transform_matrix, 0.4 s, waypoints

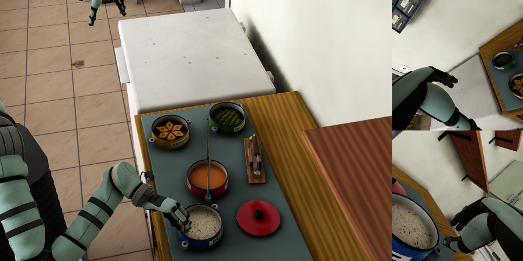R 357 -569 93, 21 -56 -80, 29 -75 60, 21, tips 13 22 105, 18 56 106, 3 56 105. L 459 -67 426, 0 0 -100, -100 0 0, 81, tips 13 10 103, 18 -89 104, 3 -90 105. Base. Camera -45 -1180 1141, 42 58 -69, 81 -59 0
right matrix: 0.935 0.286 0.211 0.357 0.355 -0.746 -0.564 -0.569 -0.003 0.602 -0.798 0.093; gripper: 0.021; thumb: 0.013 0.022 0.105; index: 0.018 0.056 0.106; middle: 0.003 0.056 0.105
left matrix: 0.000 -1.000 0.003 0.459 -1.000 0.000 0.001 -0.067 -0.001 -0.003 -1.000 0.426; gripper: 0.081; thumb: 0.013 0.010 0.103; index: 0.018 -0.089 0.104; middle: 0.003 -0.090 0.105
base: 0.000 0.000 0.000

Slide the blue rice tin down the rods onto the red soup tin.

right matrix: 0.935 0.286 0.212 0.388 0.356 -0.746 -0.563 -0.519 -0.003 0.602 -0.799 0.087
left matrix: 0.000 -1.000 0.003 0.459 -1.000 0.000 0.000 -0.067 0.000 -0.003 -1.000 0.426
